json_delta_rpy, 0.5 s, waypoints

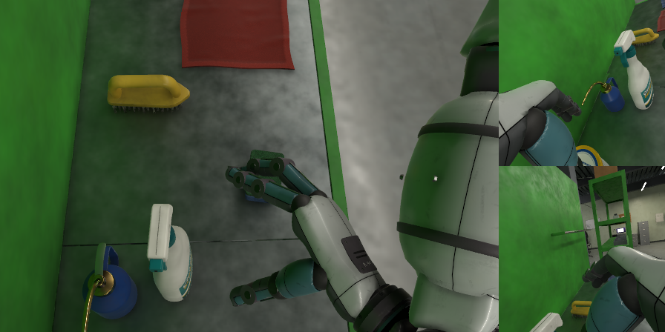R 583 280 319, 71 33 -63, 64 -68 37, 119, tips 21 -14 152, 30 129 154, 6 130 154. L 506 526 246, 0 0 -100, -100 0 0, 119, tips 21 13 152, 30 -130 154, 6 -130 154. Camera 481 422 884, 25 -34 -91, -74 -67 5

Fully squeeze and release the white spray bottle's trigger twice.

{"done": true}
